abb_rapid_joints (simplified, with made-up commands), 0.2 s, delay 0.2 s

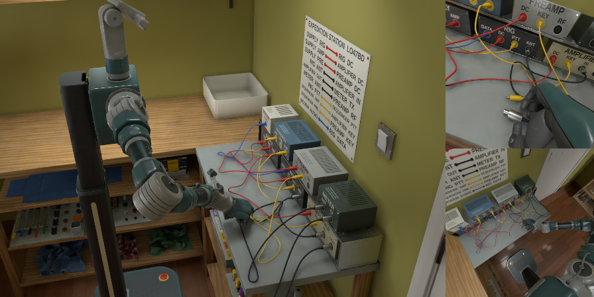R joints 35 79 -81 122 11 -30 96, 398 -219 13, 2 35 -94, 100 -7 -1, 14, tips 17 27 107, 17 67 108, 6 43 74, -10 41 66, -22 39 60. Torso joints 732. Base. Camera 72 -1411 1031, 19 84 -51, 97 -23 -1
MoveAbsJ [35.4,79.1,-80.9,122.3,10.9,-30.0,95.8], v10, fine, tool0;
g_MoveTo 13.9;
Set_thumb [17.1,26.6,106.6];
Set_index [17.5,67.5,107.6];
Set_middle [6.0,43.4,74.2];
Set_ring [-10.1,40.7,66.1];
Set_little [-21.5,39.3,59.6];
Set_torso [731.9];
Set_base [0.0,0.0,0.0];

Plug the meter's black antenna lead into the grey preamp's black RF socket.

MoveAbsJ [33.9,77.7,-80.4,121.0,8.2,-30.3,97.8], v40, fine, tool0;
g_MoveTo 13.7;
Set_thumb [17.1,26.7,106.6];
Set_index [17.5,67.4,107.9];
Set_middle [6.0,43.5,74.4];
Set_ring [-10.2,40.6,65.7];
Set_little [-21.4,39.4,59.6];
Set_base [0.2,0.0,0.0];
